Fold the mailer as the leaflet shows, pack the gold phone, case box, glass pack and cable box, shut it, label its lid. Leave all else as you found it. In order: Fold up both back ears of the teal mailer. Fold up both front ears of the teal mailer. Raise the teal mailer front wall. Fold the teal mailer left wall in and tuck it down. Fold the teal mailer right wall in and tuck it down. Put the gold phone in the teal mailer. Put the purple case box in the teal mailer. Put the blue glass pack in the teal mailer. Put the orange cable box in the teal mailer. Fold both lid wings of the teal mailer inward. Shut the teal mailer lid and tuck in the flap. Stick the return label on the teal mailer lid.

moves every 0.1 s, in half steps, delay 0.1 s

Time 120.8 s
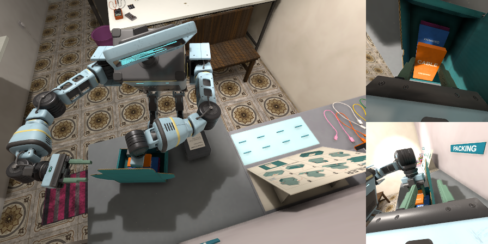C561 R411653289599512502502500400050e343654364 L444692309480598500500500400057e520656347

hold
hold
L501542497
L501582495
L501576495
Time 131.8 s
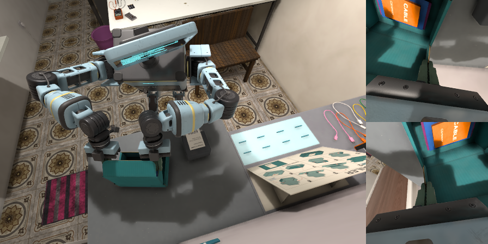C561 R419673295495585448600500491002e357626366 L471672295504587451600500510002e536642352

R501530525465502500500 L503522524458502499500
R503534524464502498500 L503524524457502498500
R502536522464502498500 L503526521458502499500
R501538518465502500500 L503528517458502499500
R502540515468502501500 L502530515461500500500e502522496
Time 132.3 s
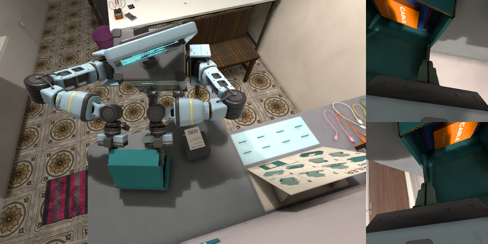C561 R420679302495559419599495490002e350631367 L472678301504561421600504509002e545647354

R501538513470502501500 L501528513463500501500e497518495
R498536513474502499500 L501526513468500501500
R499534510478502499500e517524481 L500524512473500502500e489510490
R498530508482500501500e521512485 L499522510478500502520e484496496
R498520504494500501500e512502493 L500508504490502499500e489480502
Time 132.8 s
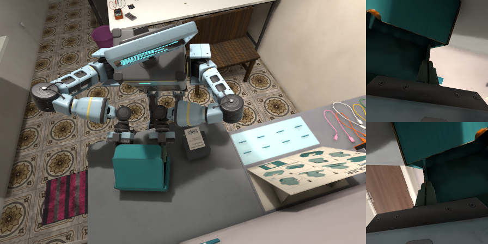C561 R421687307494527404599492492002e354639361 L472687306504529404600507506002e543652352

L501498506502504496500e497468507
L506490538515504491500e503454512
L516486567527506486500e522464517
L536484549537522485500e586476542
L554488510548542488500
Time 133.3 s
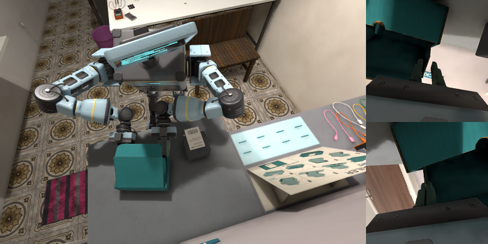C561 R421688307495524403599492493002e354639361 L473685314502535407600501503022e545644354

L554484493547552489540
L534476491532554488540e597480582
L517476490522554487540e559482560
L510476489518556487500
L503474489512558486500
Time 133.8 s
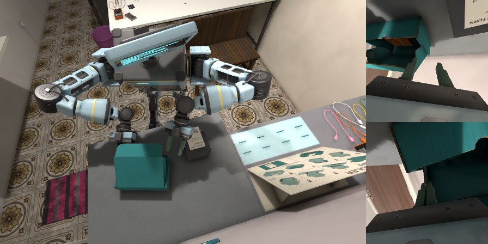C561 R421688307495524403599492493002e354639361 L484680314472566431591495458055e573639374

L494474490506560487500
L490474492503562486500
L490476492504564484500e489534474
L489476493504566484500e476550456
L487478494507568484500e457548444
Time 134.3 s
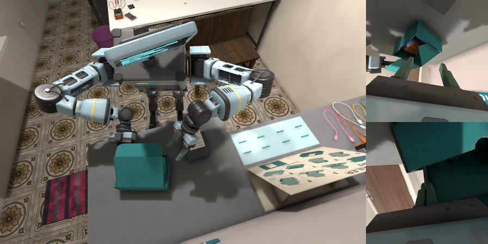C561 R421688307495524403599492493002e354639361 L483672312449576459553490416066e575643375

L475476494510570485500
L458478492512564486500
L429484491518538492500
L407496492524512497500
L399504495527502498500
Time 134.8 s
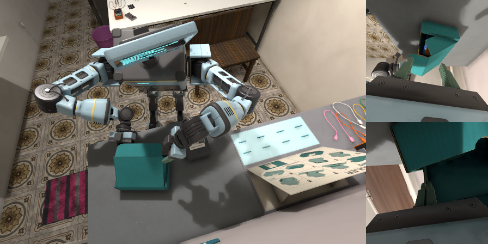C561 R421688307495524403599492493002e354639361 L473666310445584499499498400066e556647359

L405512496525500499500
L426532497518498499500
L454544497510498501500
L479528496
L495508499500500500500
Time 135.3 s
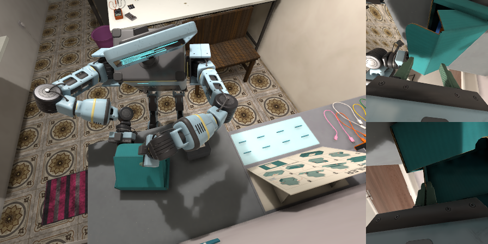C561 R421688307495524403599492493002e354639361 L451672309446583516499518402066e535649350

hold
R498510497505502501500 L499500498500500500500
hold
hold
L501514502498498501500
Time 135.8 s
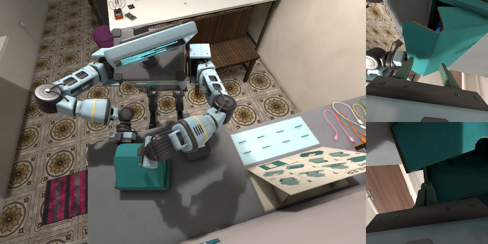C561 R421688307495523403599492493002e355639361 L451673309446582516499518402066e534649350

R498508497505502501520 L500524504496496500500
R498506497508498502500 L499518503497496499500
R495500503512494505500 L500506500
R490488538517494509500
R484484567524494513500e471458533
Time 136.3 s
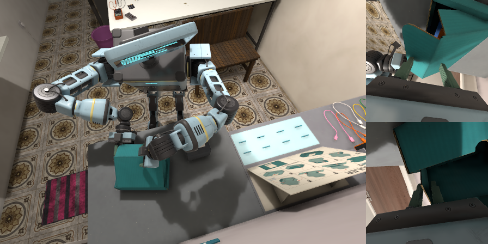C561 R420688308497527404600493494022e353638362 L451676310445583513501517401066e537651350

R470484548535480512500e430460567
R457488514543464509500e390478600
R449488496544456507500e390496609 Le501494502
R457488479544466504500e433500575
R474486460545480506500e482502520 L500500500
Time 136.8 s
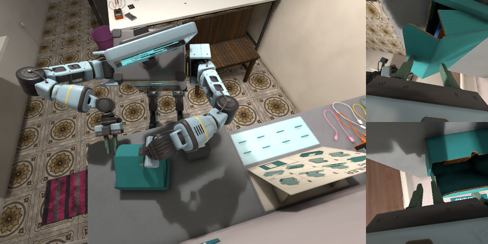C561 R409684316515560421598502520022e330632385 L450676310446583513501516401066e537650350

R484488449546490507500e514504480
R489492442547498509500e537506453
R494494436547504509500e560508432
R502496433546508510540e573514424
R511500436539508507540
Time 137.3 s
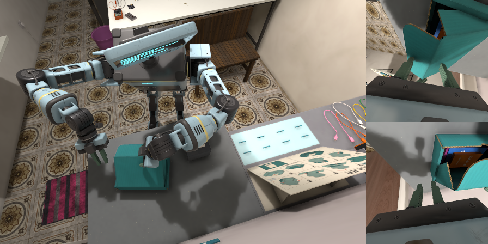C561 R406682302513586451597499524022e337633376 L451676310446583513501517401066e537650350

R516504437534510503540
R523506437531512500534
R546516433523514491500
R565526429514516480500
R568530434510516478500
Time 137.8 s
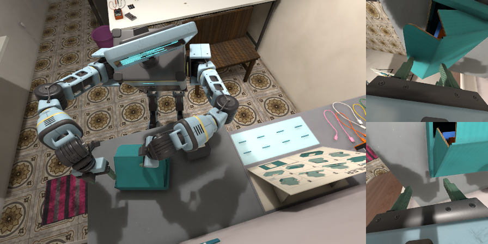C561 R413683285510598480599493514080e362637358 L451676310445583513501517401066e537650351

R564528443508514482500
R569534456505512485500
R580550474504508491500
R584560492501504495500
R583562511
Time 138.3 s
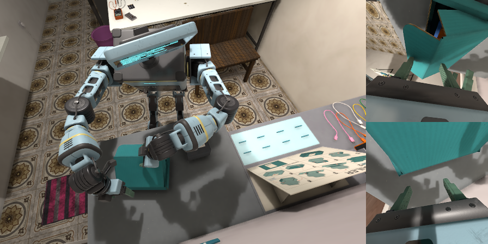C561 R433694272523596487597477502080e389649350 L451676310445583513501517401066e537650350

R562552522
R531534528498502501500
R505514525 L499506498491500501500
R499504517 L499516494479500501500
L502528487474500499500
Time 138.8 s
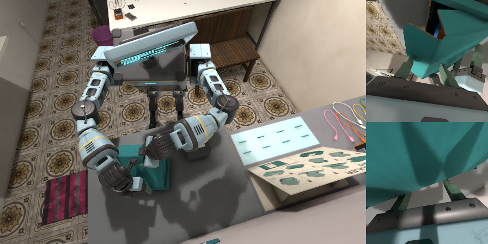C561 R446705278524596486597476501080e389652349 L450676310445583511501514401066e538650351

L502538480477500500500
L500544484479500501500
L500546488479500501500
L499544498478500499500
L500540507477498500500
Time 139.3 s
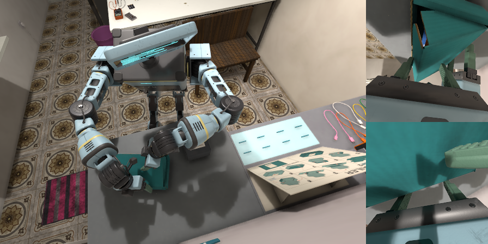C561 R446705278524596486597476501080e388652349 L451686307445584494501493400067e543653352

L499530510479500501500
L500518507
L499510503
hold
hold
hold
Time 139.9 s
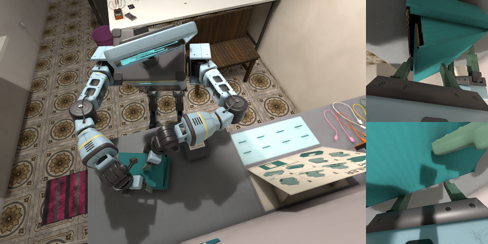C561 R446705279524596486597476501080e388652349 L451691308445582482501479402068e548655353

hold
R499500498
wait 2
L499508514512500500523
L498510529518500499500
L500512523518500499500
L500516512
L500522507506500499500e500500500
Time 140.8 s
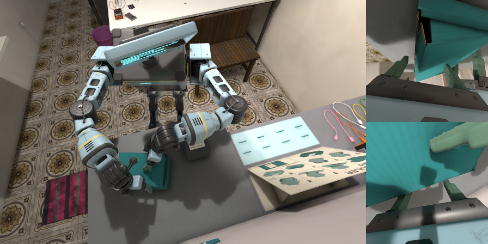C561 R446705278524596486597476501080e388652349 L451692312445583488501486401091e548655353

L500526504e500502500
L499522503
L501520502
L500520500
L500518500
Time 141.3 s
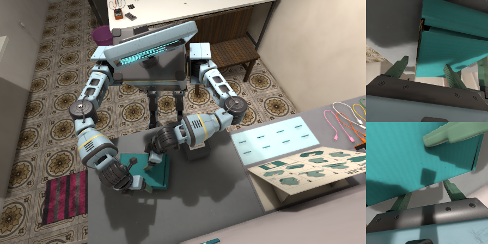C561 R446705278524596486597476501080e388652349 L450697313446583490501488401091e548657353

L500512500
hold
hold
R491470493 L505474501
R485438490500502500500 L515442498504500500460
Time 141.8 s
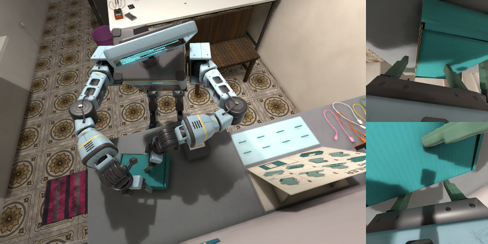C561 R446705279524596486597476501080e388652349 L450698313445583489501487401091e548658353

R483424494500504500500 L533430481504500500460
R485432506501506497460 L547444465506500499460
R491452528501508490460 L546458461504502500460
R497474550501508483460 L538466466504502500460
R502482562501510478472e409484519 L535470470504500500472
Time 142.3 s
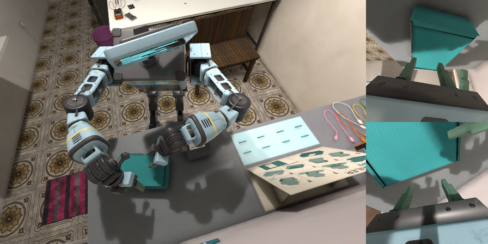C561 R442689280526595485596473496063e383644351 L460684307446584493500492400046e550653355

R504484574502512476500e403484529 L541464467504500500500
R506488589503512473500 L548460460504502500500
R510488599502512471500 L551454456504502500500
R515490603502514468500 L552454455506502499500
R524490602503516466500 L541466467
